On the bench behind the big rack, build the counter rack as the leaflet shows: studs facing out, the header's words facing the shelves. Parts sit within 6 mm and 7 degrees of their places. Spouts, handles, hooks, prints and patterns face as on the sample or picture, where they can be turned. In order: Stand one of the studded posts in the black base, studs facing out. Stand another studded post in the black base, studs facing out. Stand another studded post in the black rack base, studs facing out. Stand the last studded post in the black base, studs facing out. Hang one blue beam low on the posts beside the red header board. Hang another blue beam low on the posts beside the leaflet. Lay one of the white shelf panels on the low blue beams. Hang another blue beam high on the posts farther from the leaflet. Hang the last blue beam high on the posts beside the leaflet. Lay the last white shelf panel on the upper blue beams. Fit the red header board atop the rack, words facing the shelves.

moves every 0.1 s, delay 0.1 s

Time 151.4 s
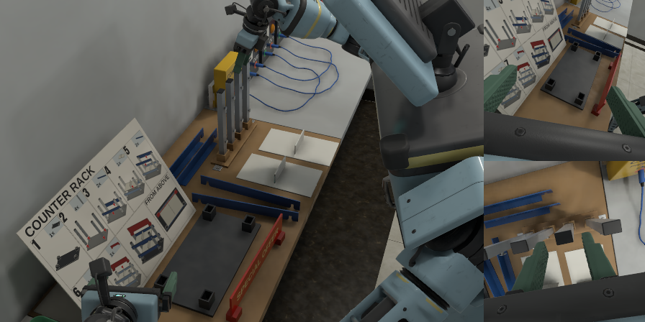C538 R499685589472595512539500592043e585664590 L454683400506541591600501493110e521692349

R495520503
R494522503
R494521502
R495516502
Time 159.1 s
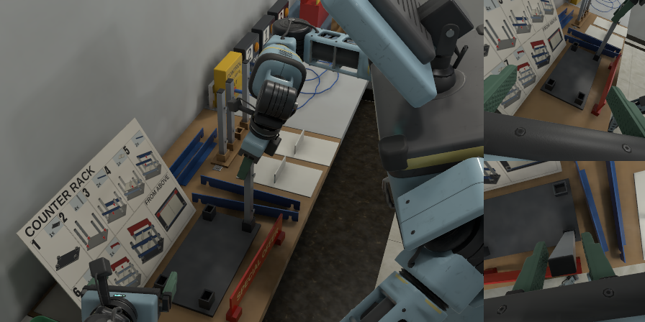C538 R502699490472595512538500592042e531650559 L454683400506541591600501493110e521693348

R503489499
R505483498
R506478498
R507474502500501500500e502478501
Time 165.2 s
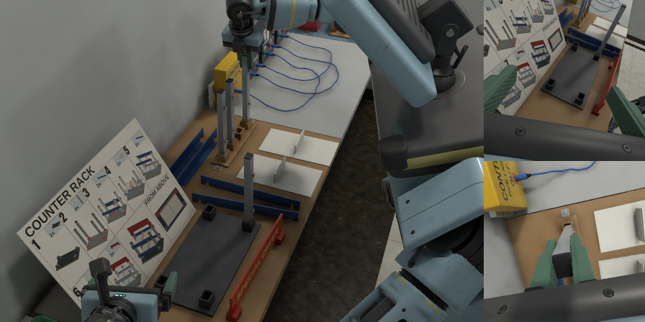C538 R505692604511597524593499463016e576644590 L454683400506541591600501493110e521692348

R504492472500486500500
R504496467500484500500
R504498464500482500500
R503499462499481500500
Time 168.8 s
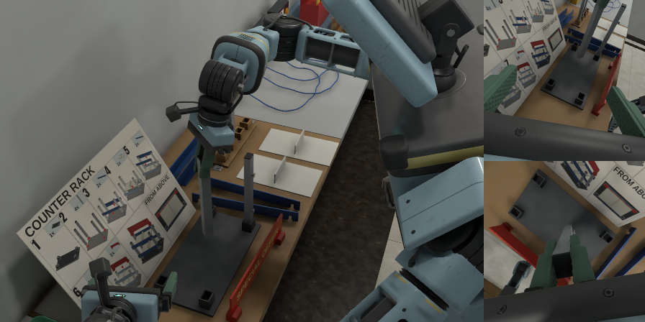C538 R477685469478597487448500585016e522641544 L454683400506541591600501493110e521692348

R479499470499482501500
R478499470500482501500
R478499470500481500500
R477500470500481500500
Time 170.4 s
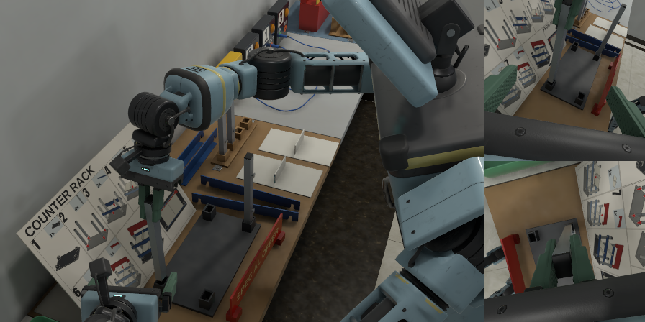C538 R454688440490596475408500538016e515644507 L454683400506541591600501493110e521692348

R499506500
R499509500
R499510500
R500511500
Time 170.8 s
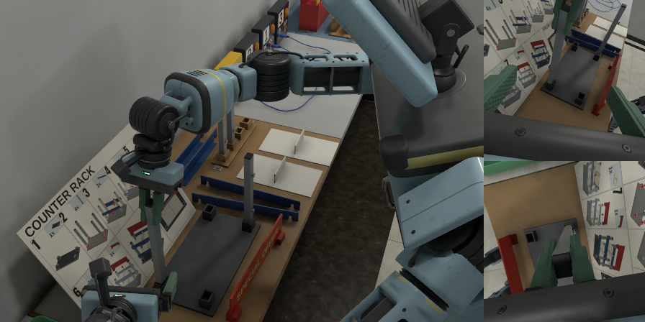C538 R454691441490596475408500538016e514645508 L454683400506541591600501493110e521692348

R500512500
R500513500500500500500
R500512500
R500509500
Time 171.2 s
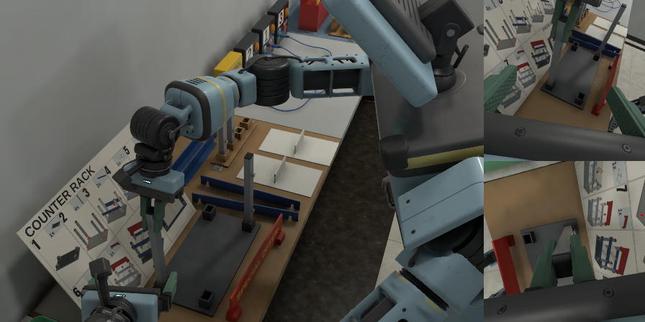C538 R454697441490596475408500538016e514648508 L454683400506541591600501493110e521692348

R500505500
R500502500
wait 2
R500502500500500500520
hold
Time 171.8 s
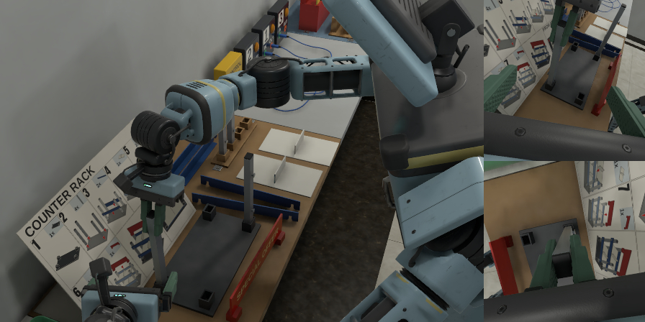C538 R454698441490596475408500538016e515650508 L454683400506541591600501493110e521692348

hold
hold
hold
hold
R500496501
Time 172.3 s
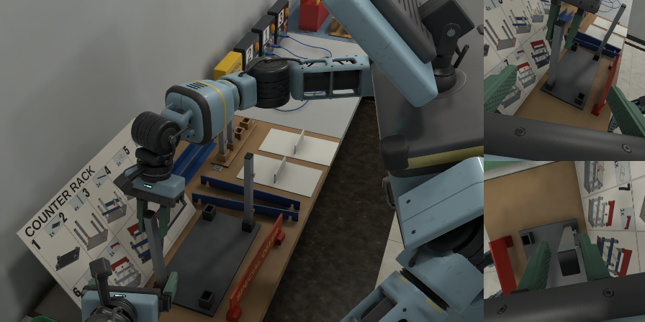C538 R454699441490596475408500538036e515650508 L454683400506541591600501493110e521692348

R500490502
R501483504
R503479507
R504476514500503500500
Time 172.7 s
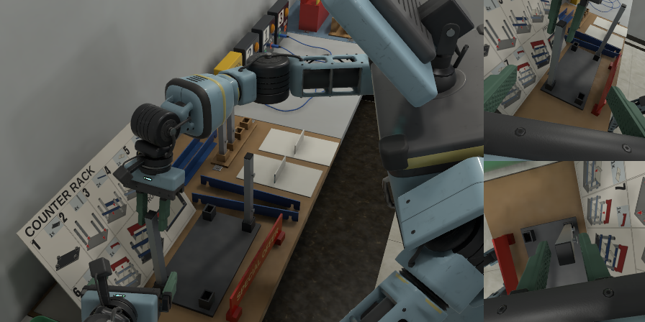C538 R454694442490596475408500538036e514648509 L454683400506541591600501493110e521692348

R506477522500506499500
R509483531500509499500
R511490538500512500503
R512495545500515500500
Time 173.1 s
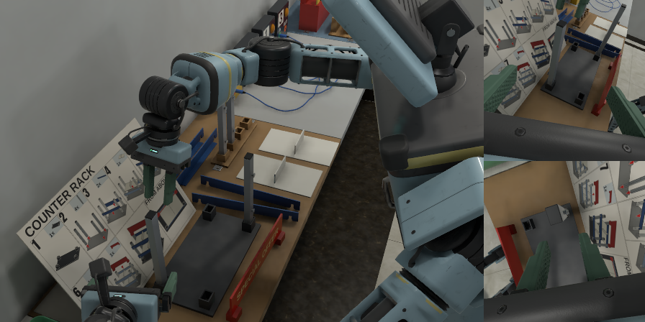C538 R458685453488596477412500548036e515643520 L454683400506541591600501493110e521692348

R513497549500517500500
R514499550500517499500
R514499550500517499500e519497545
R514499550500518499500e521496543
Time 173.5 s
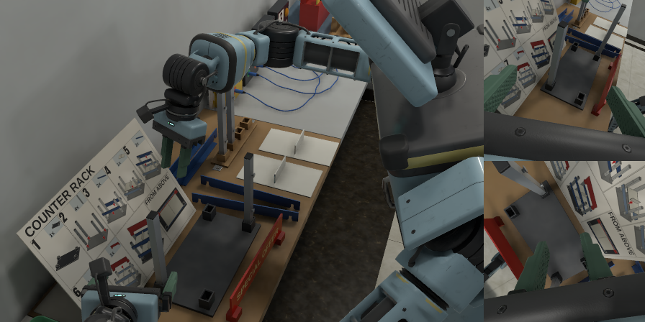C538 R464684474482596480427501569039e521643541 L454683400506541591600501493110e521692348

R514498550500518500503
R514499550500517500500
R514498550500517499500
R514499550501517499500
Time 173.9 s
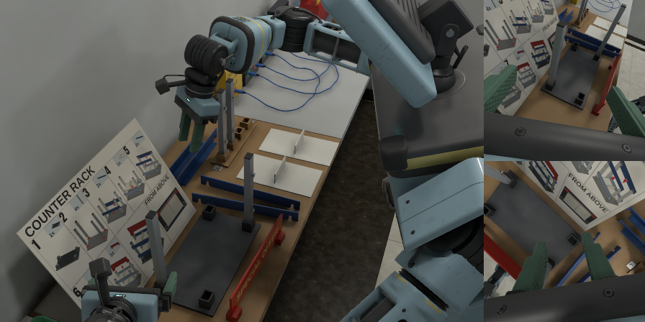C538 R470683497477596486448501586042e531642560 L454683400506541591600501493110e521693348

R514499551501517499500
R514499550500517500500
R514499551500517500500
R514499551500517499500e531497523
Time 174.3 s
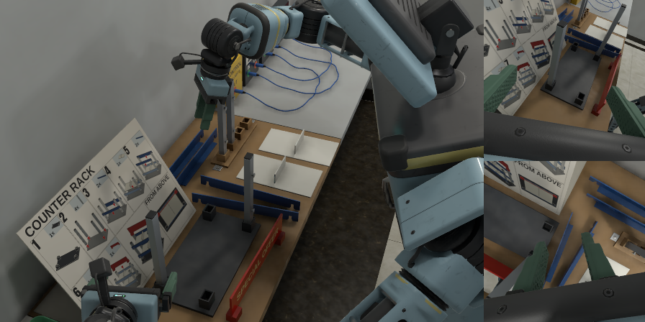C538 R477683519475596492472500596042e544643573 L454683400506541591600501493110e521693348

R514499550500517499500
R514499549500518500500
R515499550500518500500
R515499550501517500500
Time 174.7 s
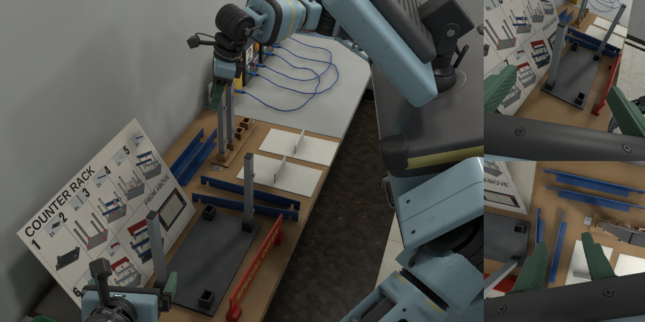C538 R484682541474597499500501600042e559643583 L454683400506541591600501493110e521692348

R514500550501517499500
R514501549500517499500
R514502547500516500500 L500500500
R512504540500514500500
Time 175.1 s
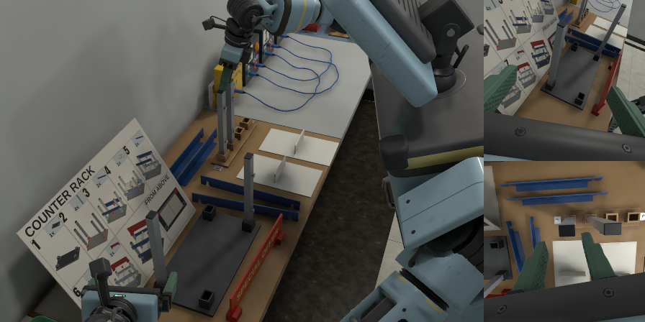C538 R490682563475597506525501597042e571644588 L454683400506541591600501493110e521692348

R509505532500511500500
R506506520501507500500
R503506510
R501503504500501500500
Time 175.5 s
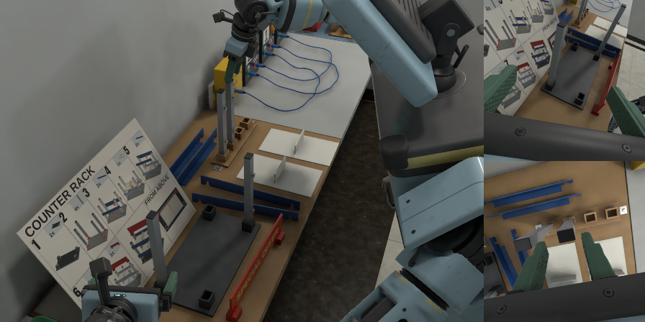C538 R494685574476597510539500592042e579645591 L454683400506541591600501493110e521692348

hold
R500500500
hold
hold
R499504500
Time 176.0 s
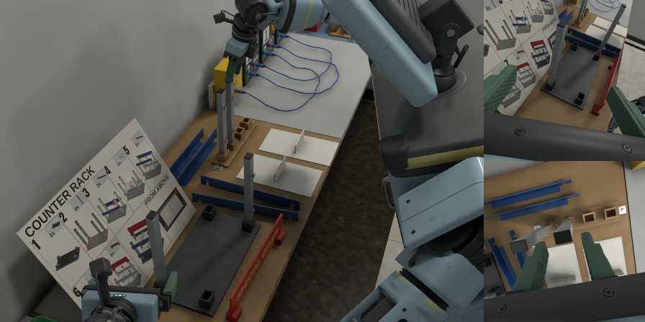C538 R494685575476597510539500592042e580645591 L454683400506541591600501493110e521692348

R498509500
R496515501e499500500
R495520501
R495522502
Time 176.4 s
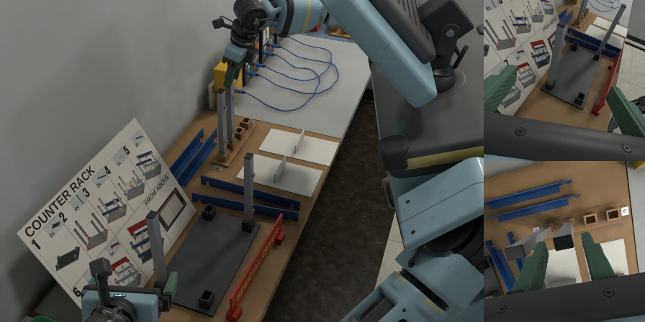C538 R493690575476597510539500592042e579645591 L454683400506541591600501493110e521693348

R495522502
R496517501
R497510501
R499505501
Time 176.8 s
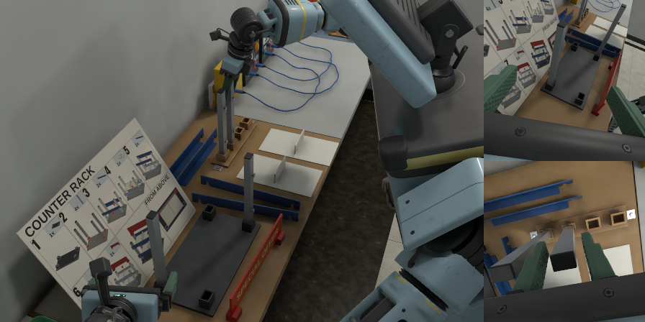C538 R491698576476597510539500592042e578647590 L454683400506541591600501493110e521693348

R500502500
hold
R500500500500500500460
R500500500500500500460
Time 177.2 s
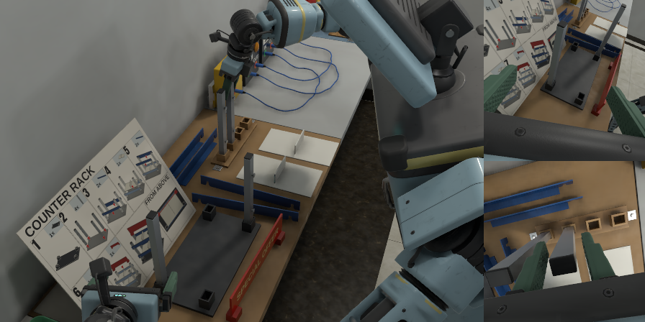C538 R491699576476597510539500592041e578648590 L454683400506541591600501493110e521693348

R500500500500500500465
hold
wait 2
R500496500
R500492500
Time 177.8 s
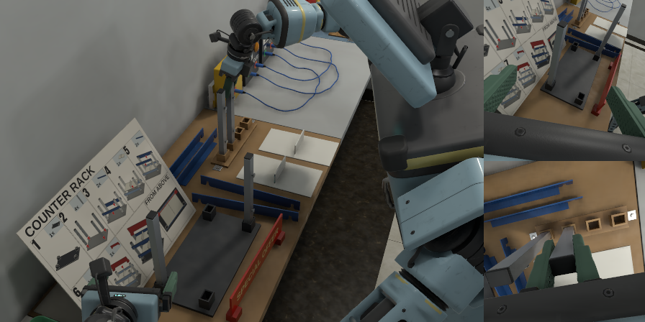C538 R491699576476597510539500592022e578648590 L454683400506541591600501493110e521693348

R500486500
R500480499500499500500
R502476496500497500500
R505476493500494500500
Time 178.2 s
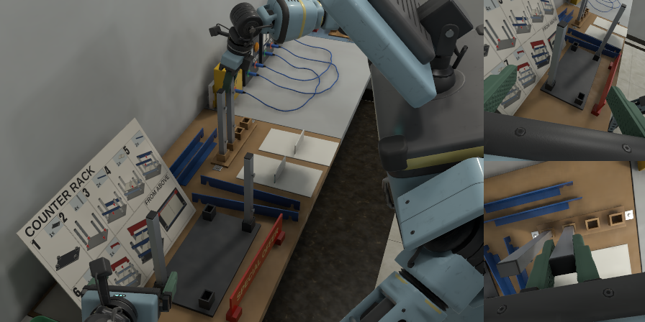C538 R491694576476597509539500592022e578647590 L454683400506541591600501493110e521693348

R508480490500490500500
R510487486500487500500
R511493483500484500500
R512496482500482500500
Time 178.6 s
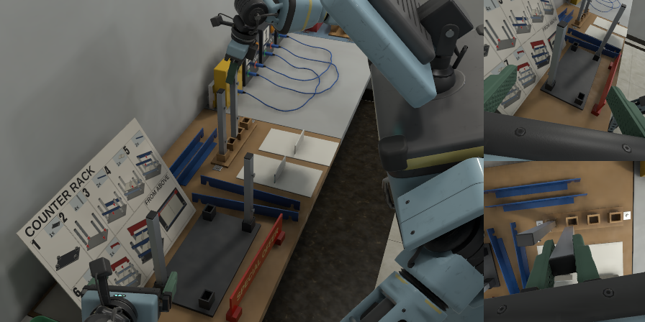C538 R494685572475597506525500597022e580645591 L454683400506541591600501493110e521693348

R512499480500481500500
R512500480500482500500
R511500481500482500500
R510500482500481500500
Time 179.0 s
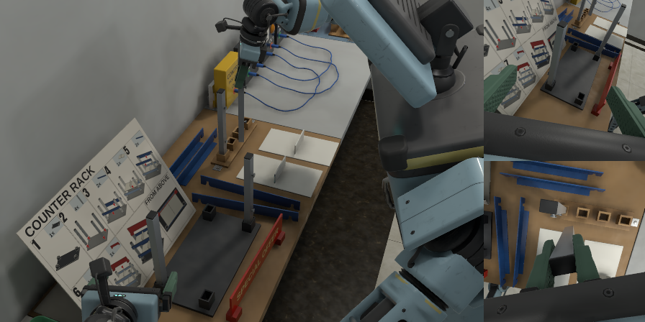C538 R499685563474597499498500600022e583645591 L454683400506541591600501493110e521693348

R509500482500481499500
R508500482500482499500e501496500
R507500482500482500500
R507499481499482500500
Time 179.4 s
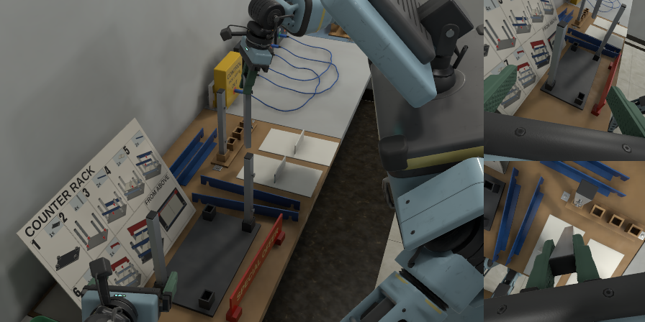C538 R503685555476597492469500595022e584645592 L454683400506541591600501493110e521692348

R507501482499482500500
R505499482500481500500
R504499483500482500500
R504499482500482500500
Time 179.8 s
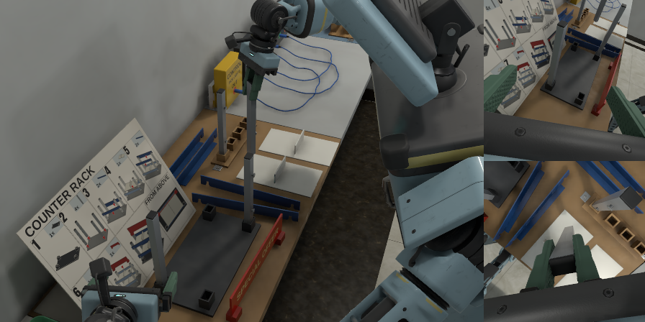C538 R506685547479597485444501583022e584644591 L454683400506541591600501493110e521692349

R504500483500481500500
R503500483500482500500
R501500483500482500500
R501499483500481500500
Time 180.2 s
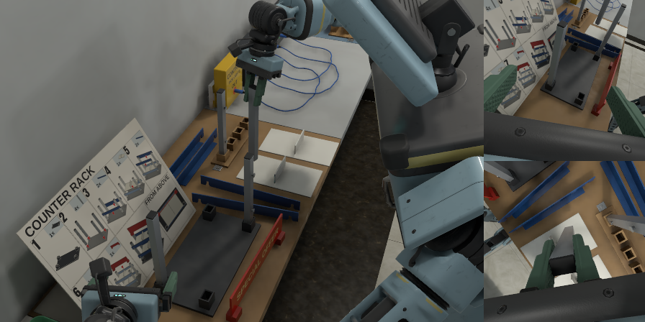C538 R507685539484597480423501564022e580645591 L454683400506541591600501493110e521692348

R500499484500482500500
R499499484500482500500
R499500484500482500500e486497496
R498500484500482500500
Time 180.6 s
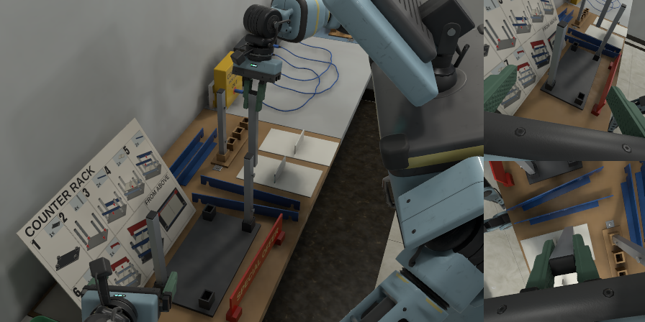C538 R507684532490597476408501540022e574645589 L454683400506541591600501493110e521692348

R497499485500482500500
R496499485500481500500
R495500485500481500500
R494500485500482500500
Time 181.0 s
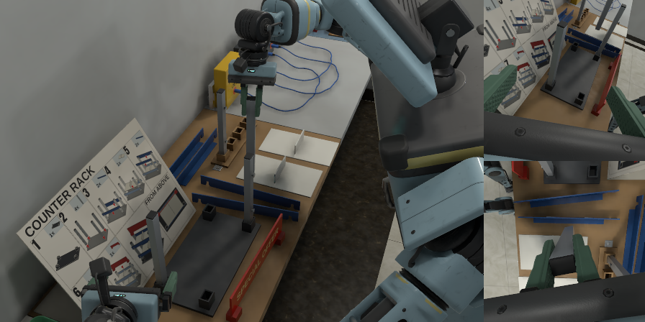C538 R506684525498597474401501512022e566644587 L454683400506541591600501493110e521692348

R494500485500482500500
R493500485500482500500
R492500486500482500500
R492499486500482500500
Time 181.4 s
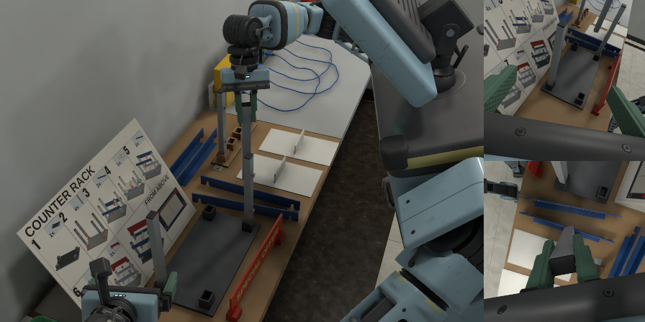C538 R503685519505597475401501484022e557645582 L454683400506541591600501493110e521692348

R491499486500481500500
R489500486500482500500e479497485
R488500487500482500500e480496485
R488499487500482500500
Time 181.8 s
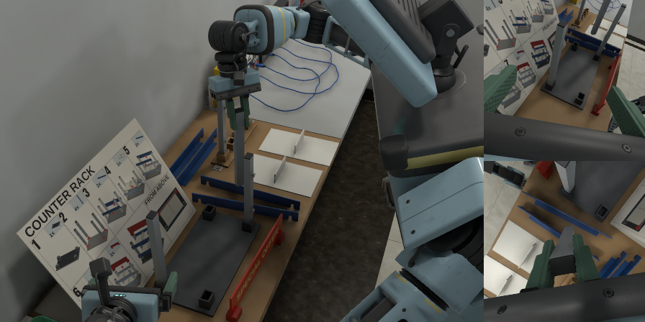C538 R499685513512596477410501457022e548645576 L454683400506541591600501493110e521692348

R488500487500482500500
R487499487500481501500
R485500488500481500500
R484500488500482500500
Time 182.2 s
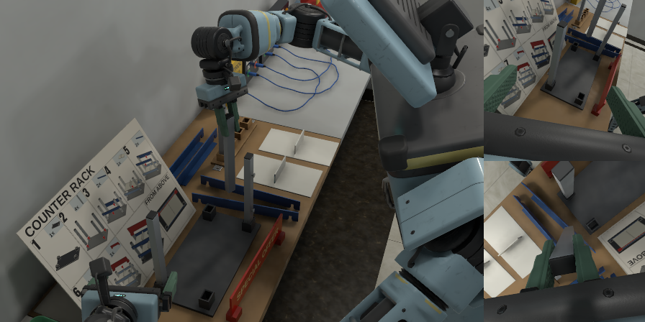C538 R493684507518596481426501433022e539644569 L454683400506541591600501493110e521693348

R484501488500482500500
R484502488500482500500
R484504489500484500500
R486505491500487501500
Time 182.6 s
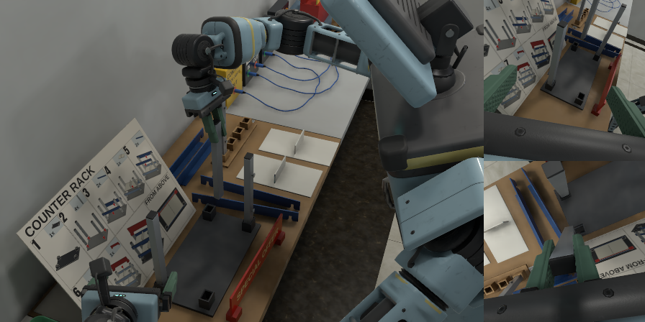C538 R486685502523596486447501415022e531644559 L454683400506541591600501493110e521693348

R490506494500490501500
R494505497500494500500
R497503499
R499500499500499500500
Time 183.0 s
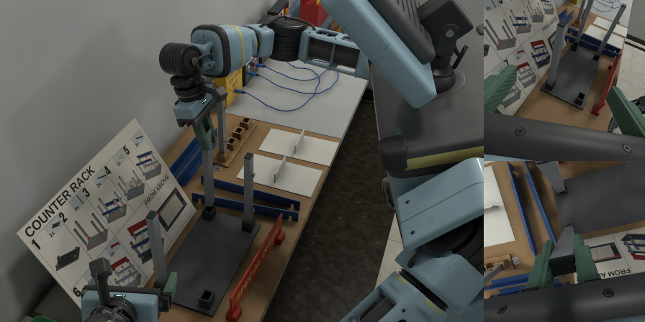C538 R481687499525596490461500408022e527645553 L454683400506541591600501493110e521693348

hold
hold
R500501501
R500503501
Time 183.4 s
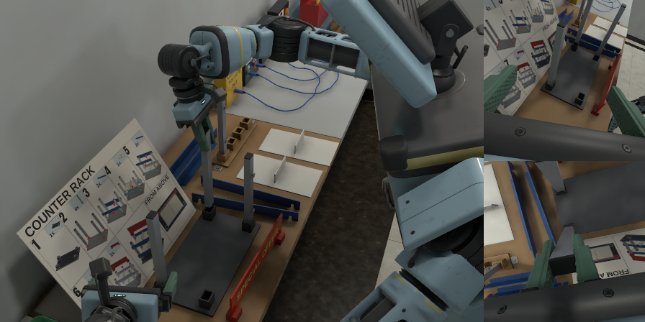C538 R481688499525596490462500407022e526645552 L454683400506541591600501493110e521693348

R500505500
R500506500
R500508500
R500510500
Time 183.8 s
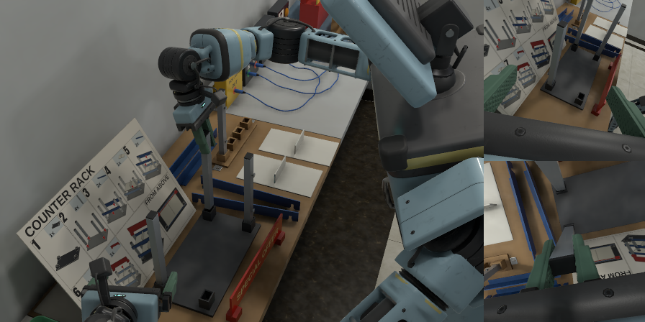C538 R481690499525596490462501408022e526646552 L454683400506541591600501493110e521693348

R500512500
R500512500
R500513500
R500512500
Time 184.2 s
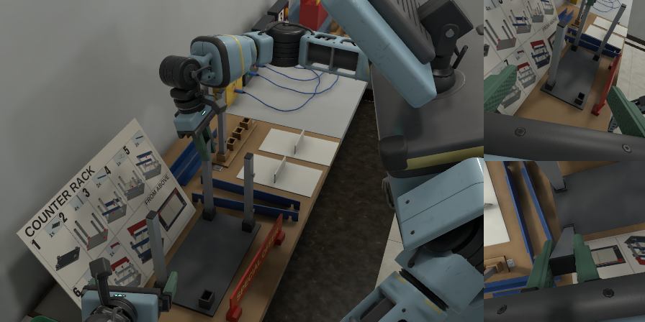C538 R481695499525596490462500408022e527649553 L454683400506541591600501493110e521693348

R500509500
R500505500
R500502500
hold
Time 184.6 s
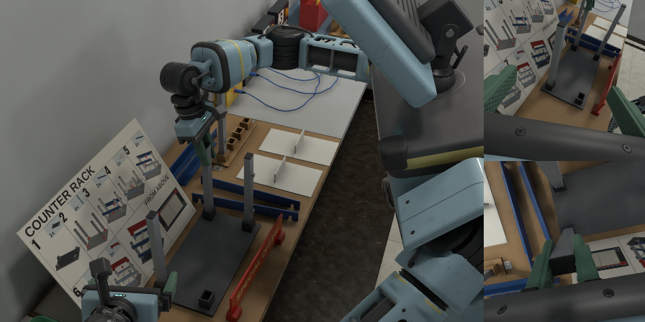C538 R481699499525596490462500408022e527651553 L454683400506541591600501493110e521693348

hold
R500502500500500500520
hold
hold
hold
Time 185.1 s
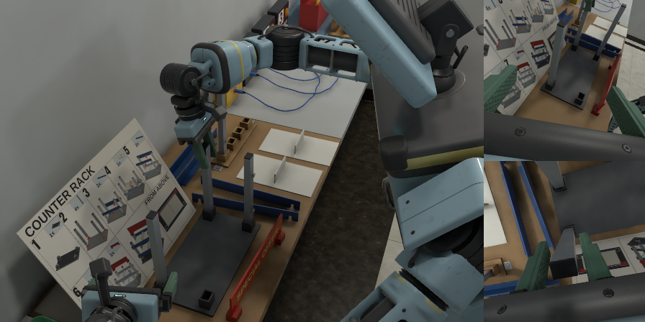C538 R481699499525596490462501408042e527651553 L454683400506541591600501493110e521693348

R500499500
hold
hold
hold
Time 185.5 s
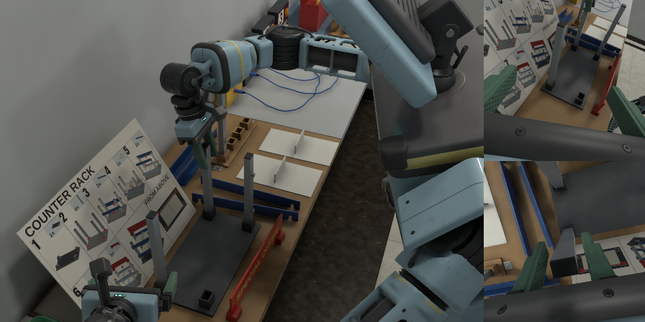C538 R481699499525596490462500408042e527651553 L454683400506541591600501493110e521693348

hold
hold
hold
R499495501
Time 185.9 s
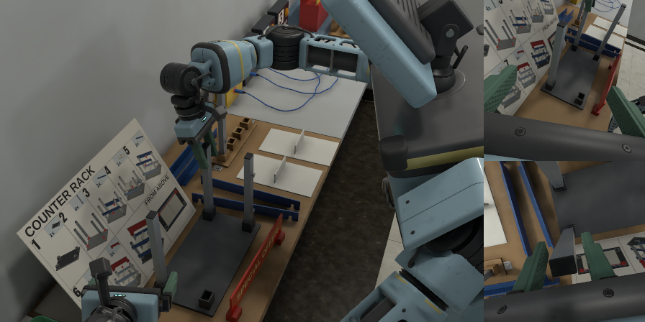C538 R481699499525596490462500408042e527651553 L454683400506541591600501493110e521693348

R498489501
R496482502
R495477502
R495473505500502499500e500480498
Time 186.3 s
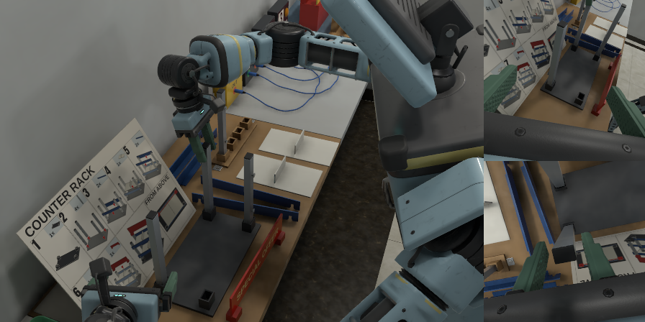C538 R480693500525596490462500408042e526649552 L454683400506541591600501493110e521693348

R495472508499505499500e502474501
R498478513499508498500e505481506
R502487518499511497497
R504492522498514497500
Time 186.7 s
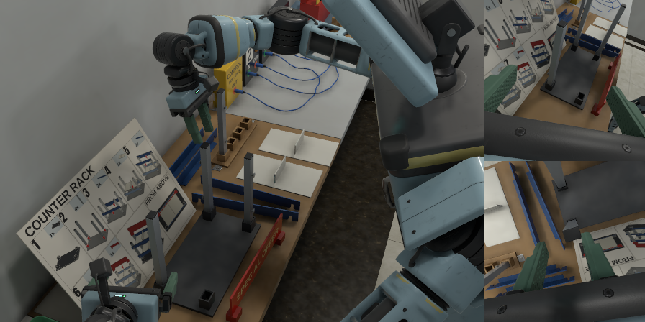C538 R478683504526596487454501411041e527640553 L454683400506541591600501493110e521692348

R505496524497517496500
R506500525497518496500
R505500526497518496500
R505499525496517497500
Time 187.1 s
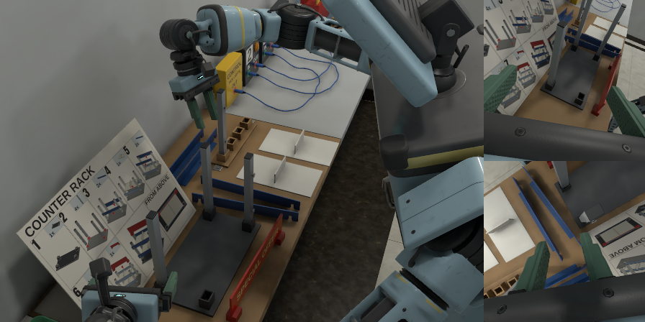C538 R481681515526593476433500426039e533641561 L454683400506541591600501493110e521692348

R505499524496517497500
R505499525496518497500
R505499525496518497497
R504499525496518497500
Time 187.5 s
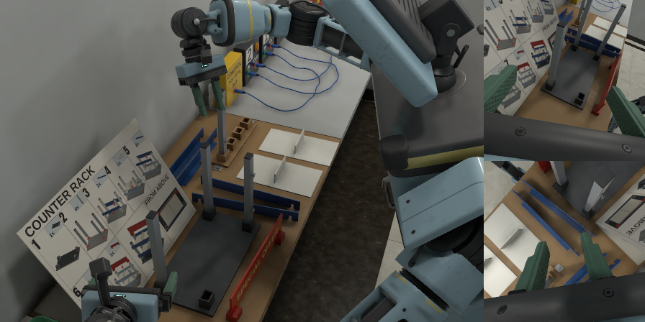C538 R483681526522590464415500447038e541643570 L454683400506541591600501493110e521692348

R504499525496517498500
R504499526496517499500
R504499526495518499500e524500517
R504499526495518498500
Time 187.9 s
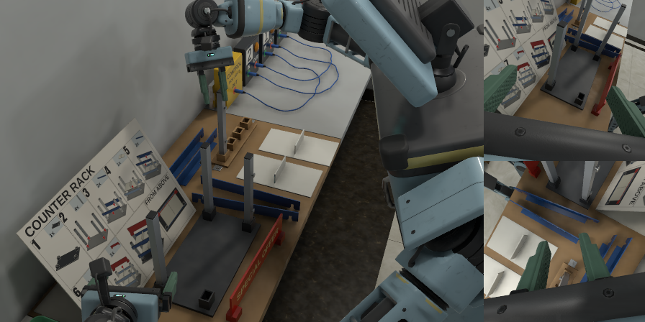C538 R485680537514587453404500471036e550645578 L454683400506541591600501493110e521692348

R503499525495517499500
R503500525495517500500
R503499526495518500500
R503499526495518500500
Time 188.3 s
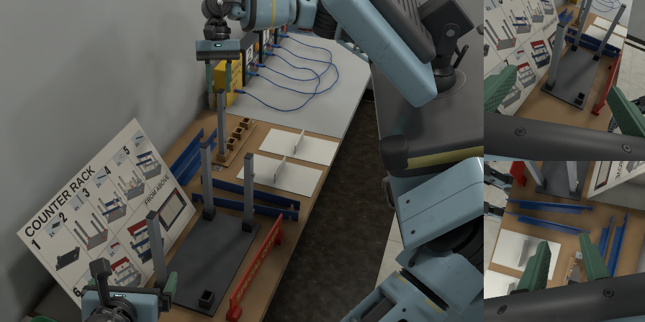C538 R486680548501583444400500498036e560645584 L454683400506541591600501493110e521692348

R503500526496517500500
R503502526496517501500
R502504525496517501500
R502509521496514501500
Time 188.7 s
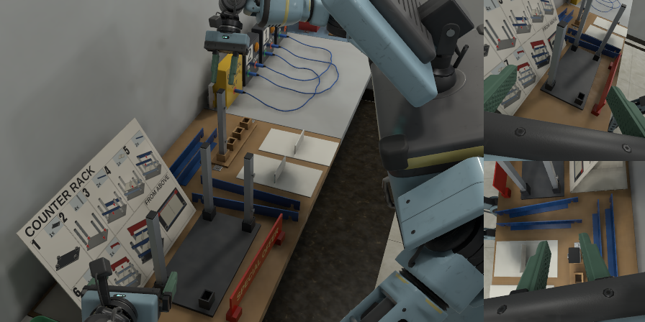C538 R488680559485579441403500525036e571647588 L454683400506541591600501493110e521692348

R502512517497511501500
R501512511498507501500
R500510505499503501500
R500506502500501500500
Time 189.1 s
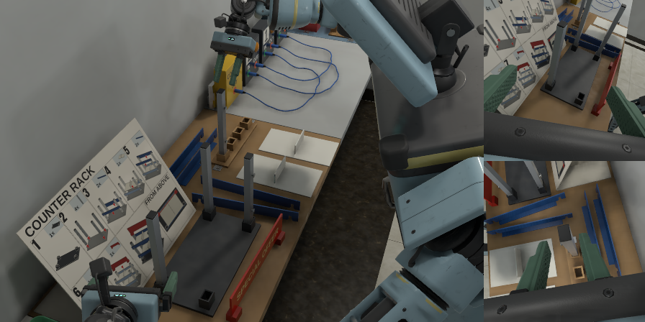C538 R488685566475576440408500539036e578648590 L454683400506541591600501493110e521692348

hold
hold
hold
R499502498
R498505496
